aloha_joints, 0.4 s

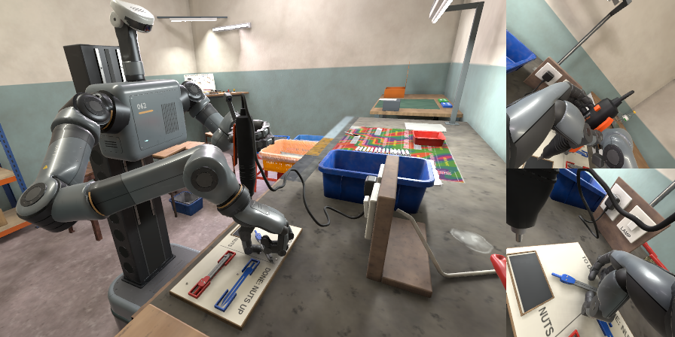R joints 31 51 -21 99 59 -70 3, 640 -269 10, -1 0 -100, 88 47 -1, 10, tips 17 28 108, 26 65 109, 6 44 75, -13 41 67. L joints 36 20 -49 113 -7 -35 135, 549 -165 220, 14 -99 -3, -99 -14 0, 40, tips 16 -18 124, 26 -75 124, 6 -75 125, -13 -39 59. Torso joints 501. Base. Camera 816 -664 370, -42 83 -37, 90 43 -5
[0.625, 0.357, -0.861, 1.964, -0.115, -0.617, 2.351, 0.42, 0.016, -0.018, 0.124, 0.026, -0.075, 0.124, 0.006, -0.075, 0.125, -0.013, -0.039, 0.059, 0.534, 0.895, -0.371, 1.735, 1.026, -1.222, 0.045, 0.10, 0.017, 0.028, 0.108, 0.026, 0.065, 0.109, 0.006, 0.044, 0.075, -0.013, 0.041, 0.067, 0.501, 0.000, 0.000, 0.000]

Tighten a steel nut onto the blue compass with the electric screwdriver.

[0.625, 0.357, -0.860, 1.966, -0.116, -0.617, 2.352, 0.26, 0.019, -0.036, 0.121, 0.025, -0.065, 0.123, 0.006, -0.067, 0.123, -0.013, -0.039, 0.058, 0.555, 0.890, -0.379, 1.707, 1.073, -1.221, -0.042, 0.11, 0.018, 0.027, 0.108, 0.026, 0.065, 0.109, 0.006, 0.043, 0.074, -0.013, 0.041, 0.067, 0.501, 0.000, 0.000, 0.000]
